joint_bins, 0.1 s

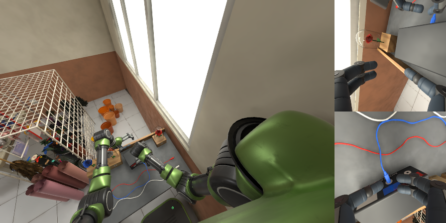R joints -26 5 89 -22 -102 -63, 475 -42 880, 9 29 -95, 4 95 29, 25, tips 0 -22 130, 12 20 130, -12 20 130. L joints -11 26 69 14 -95 -69, 622 -17 977, 6 -79 -60, -16 59 -79, 54, tips 0 37 136, 12 -33 134, -12 -35 136. Torso joints 754. Base. Camera 105 -41 1761, 60 -35 -72, -50 -87 0

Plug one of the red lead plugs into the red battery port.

129 129 130 139 124 162 49 128 128 128 128 128 128 128 128 128 131 117 143 122 121 141 71 128 125 128 128 131 128 128 131 128 128 128 128 128
